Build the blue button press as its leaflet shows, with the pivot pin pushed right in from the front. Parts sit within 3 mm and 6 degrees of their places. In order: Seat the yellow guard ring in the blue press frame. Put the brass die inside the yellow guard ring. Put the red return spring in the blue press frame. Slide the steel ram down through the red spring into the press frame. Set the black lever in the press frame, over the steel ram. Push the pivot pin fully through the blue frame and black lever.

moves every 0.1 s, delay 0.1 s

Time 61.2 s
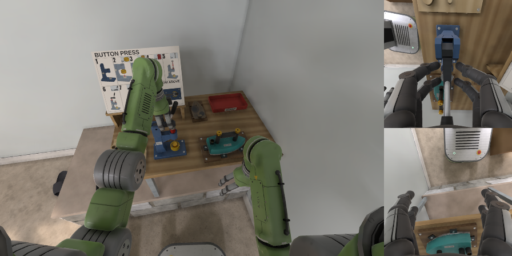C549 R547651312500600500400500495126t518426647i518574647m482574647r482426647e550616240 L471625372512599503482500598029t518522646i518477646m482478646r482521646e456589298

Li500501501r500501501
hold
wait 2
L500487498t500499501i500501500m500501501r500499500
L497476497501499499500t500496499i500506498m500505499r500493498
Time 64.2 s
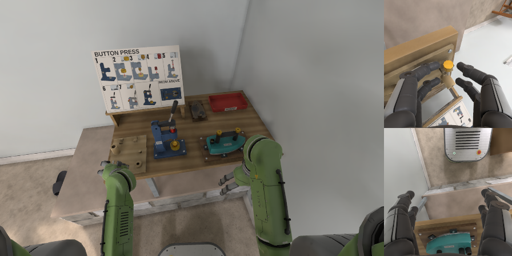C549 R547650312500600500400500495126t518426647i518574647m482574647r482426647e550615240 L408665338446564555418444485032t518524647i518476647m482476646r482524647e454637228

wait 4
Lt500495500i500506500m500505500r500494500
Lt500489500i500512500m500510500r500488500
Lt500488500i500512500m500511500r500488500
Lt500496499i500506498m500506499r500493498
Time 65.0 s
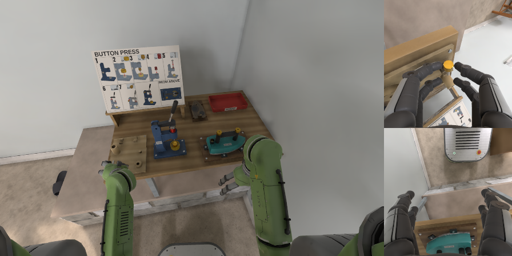C549 R547650312500600500400500495126t518426647i518574647m482574647r482426647e550615240 L408665338446564555418444485018t518517647i518483647m482482646r482517647e454637229

Lt500486493i500522489m500520491r500480490
Lt500474484i500538475m500534478r500466477
Lt500467479i500545467m500539471r500462471
Lm500533475r500467475
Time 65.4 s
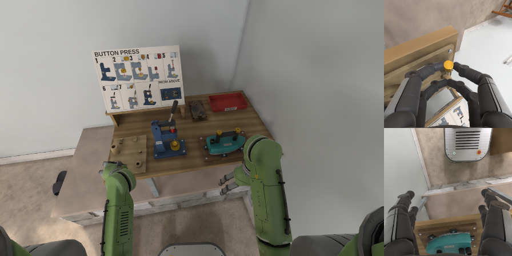C549 R547650312500600500400500495126t518426647i518574647m482574647r482426647e550615240 L408665338446564555418444485013t518515646i518486646m482494642r482505642e454637229

L501497499t500467480i500545467m500534475r500466475
L501494499i500546467
L505487499500500498500e499494501
L512478499500500495500
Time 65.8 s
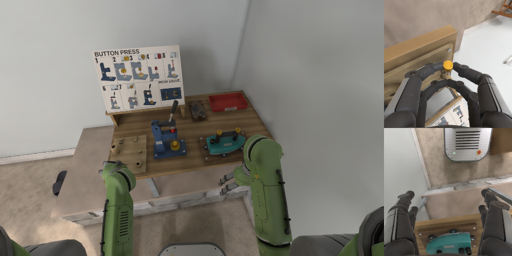C549 R547650312500600500400500495126t518426647i518574647m482574647r482426647e550615240 L408664338446564555418444485012t518514645i518486646m482495642r482504641e454637229

L523470500501500491500
L534468500501500488500
L542467501501499487500
L546467502501499486500
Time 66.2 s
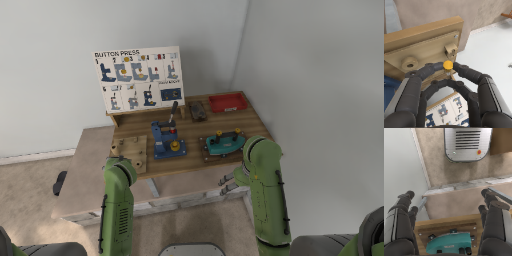C549 R547651312500600500400500495126t518426647i518574647m482574647r482426647e550616240 L419653338455570556412456484012t518514645i518486646m482494642r482504641e452635230

L547467503502500485500
L547466503502500485500
L547466502503500485500
L546466501504500486500
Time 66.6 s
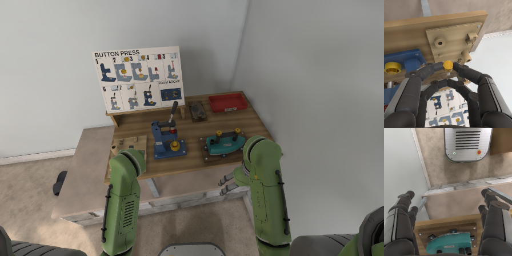C549 R547651312500600500400500495126t518426647i518574647m482574647r482426647e550616240 L436641339467575557406472483012t518514645i518486646m482494642r482504641e451632237

L545468501504500486500
L544470503504500487500
L537476505504500489500
L526483507503500492500
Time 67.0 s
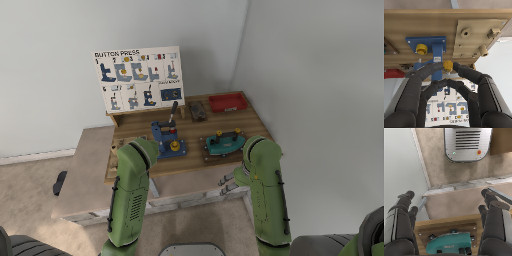C549 R547651312500600500400500495126t518426647i518574647m482574647r482426647e550616240 L455628341481576562402491481012t518514645i518486646m482494642r482504641e451629245

L516490507502500495500
L508495507501500497500
L504497505
L502498503
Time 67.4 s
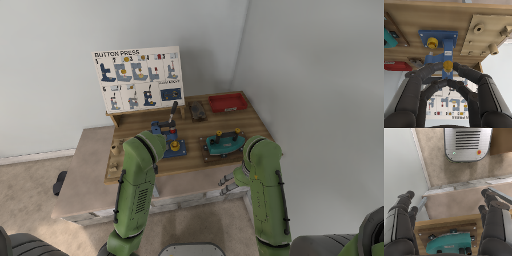C549 R547651312500600500400500495126t518426647i518574647m482574647r482426647e550616240 L463624344487576564402500480012t518514645i518486646m482494642r482504641e453628250

hold
hold
hold
L498500510501502500500e502506511
L496501520502503500500e503507517
